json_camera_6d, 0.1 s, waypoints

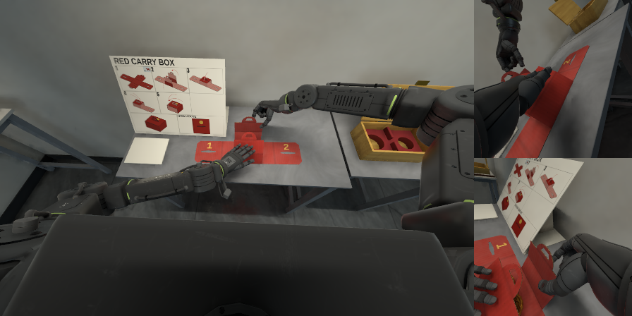R 82 -141 616, -40 64 66, -55 -74 38, 22, tips 13 15 104, 13 63 106, 5 37 62, -8 34 55, -18 33 50. L 9 34 623, 21 25 95, -65 76 -5, 25, tips 47 -87 63, 23 -120 81, 4 -129 86, -15 -121 83, -34 -104 70. Base. Camera 1376, 0 -47 -88
{"right": {"position": [0.082, -0.141, 0.616], "rotation": [-0.735, 0.207, -0.646, -0.547, -0.743, 0.384], "gripper": 0.022, "thumb": [0.013, 0.015, 0.104], "index": [0.013, 0.063, 0.106], "middle": [0.005, 0.037, 0.062], "ring": [-0.008, 0.034, 0.055], "little": [-0.018, 0.033, 0.050]}, "left": {"position": [0.009, 0.034, 0.623], "rotation": [0.731, 0.603, -0.320, -0.649, 0.759, -0.052], "gripper": 0.025, "thumb": [0.047, -0.087, 0.063], "index": [0.023, -0.120, 0.081], "middle": [0.004, -0.129, 0.086], "ring": [-0.015, -0.121, 0.083], "little": [-0.034, -0.104, 0.070]}, "base": [0.000, 0.000, 0.000]}

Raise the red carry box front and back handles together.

{"right": {"position": [0.082, -0.096, 0.592], "rotation": [-0.732, 0.052, -0.679, -0.445, -0.792, 0.418], "gripper": 0.022, "thumb": [0.013, 0.015, 0.104], "index": [0.013, 0.063, 0.106], "middle": [0.005, 0.037, 0.062], "ring": [-0.008, 0.034, 0.055], "little": [-0.018, 0.032, 0.050]}, "left": {"position": [0.009, 0.054, 0.609], "rotation": [0.730, 0.603, -0.321, -0.650, 0.758, -0.054], "gripper": 0.024, "thumb": [0.047, -0.087, 0.063], "index": [0.023, -0.120, 0.082], "middle": [0.004, -0.128, 0.086], "ring": [-0.015, -0.122, 0.081], "little": [-0.034, -0.104, 0.071]}, "base": [0.000, 0.000, 0.000]}
